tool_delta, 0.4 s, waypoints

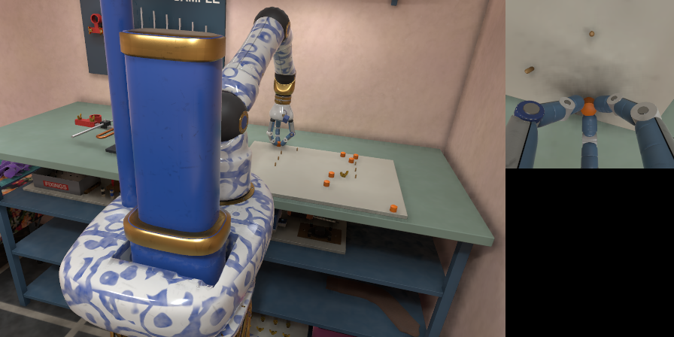R 124 470 1291, -1 100 -1, -91 -1 42, 13, tips 0 -16 145, 12 7 144, -12 7 144. Base. Camera 500, 2 41 91, 100 -6 0

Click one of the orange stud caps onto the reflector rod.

R500500500500500500487t500504498i493496497m507496497 B500500500
